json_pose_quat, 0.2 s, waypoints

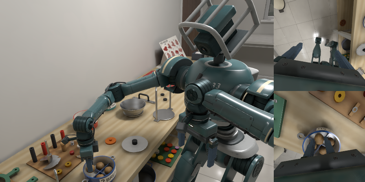R 544 -203 863, 0 0 -100, -40 -92 0, 31. L 314 161 1061, 0 0 -100, 0 -100 0, 110. Base. Camera 755 544 1526, -48 -78 -40, -84 55 -5
{"right": {"position": [0.544, -0.203, 0.863], "rotation": [0.002, 0.979, -0.205, -0.001], "gripper": 0.031}, "left": {"position": [0.314, 0.161, 1.061], "rotation": [0.000, 1.000, 0.001, 0.000], "gripper": 0.110}, "base": [0.000, 0.000, 0.000]}

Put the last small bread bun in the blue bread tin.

{"right": {"position": [0.543, -0.203, 0.845], "rotation": [0.002, 0.979, -0.205, 0.000], "gripper": 0.030}}
